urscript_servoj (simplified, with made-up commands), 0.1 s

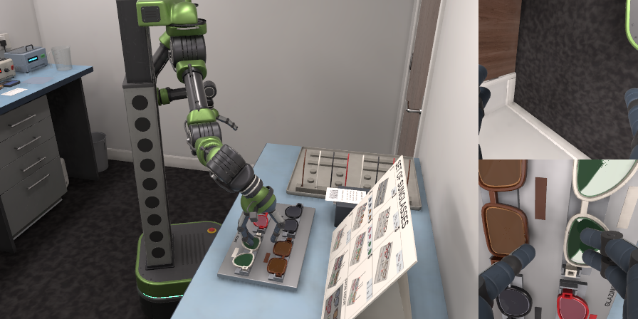R joints 85 50 59 42 -91 116, 224 -888 945, 8 -2 -100, -97 24 -8, 44, tips 0 -31 146, 12 29 147, -12 31 147. L joints -3 -46 143 0 -104 -12, 234 192 790, 51 -16 -84, -82 20 -54, 126, tips 0 75 145, 12 -74 147, -12 -74 147. Torso joints 560. Base. Camera 40 -1830 1652, 12 89 -44, 99 -14 -2
right: servoj([1.4809, 0.8691, 1.0304, 0.7290, -1.5823, 2.0329])
right: rq_move(166)
right: set_thumb([0.000, -0.031, 0.146])
right: set_index([0.012, 0.029, 0.147])
right: set_middle([-0.012, 0.031, 0.147])
left: servoj([-0.0524, -0.8114, 2.4913, 0.0062, -1.8169, -0.2068])
left: rq_move(0)
left: set_thumb([0.000, 0.075, 0.145])
left: set_index([0.012, -0.074, 0.147])
left: set_middle([-0.012, -0.074, 0.147])
set_torso([0.560])
set_base([0.000, 0.000, 0.0000])

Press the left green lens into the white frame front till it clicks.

right: servoj([1.4770, 0.8782, 1.0543, 0.7322, -1.6042, 2.0592])
right: rq_move(212)
right: set_thumb([0.000, -0.019, 0.146])
right: set_index([0.012, 0.015, 0.146])
right: set_middle([-0.012, 0.017, 0.146])
left: servoj([-0.0505, -0.8116, 2.4907, 0.0062, -1.8161, -0.2088])
set_base([0.000, 0.000, -0.0006])
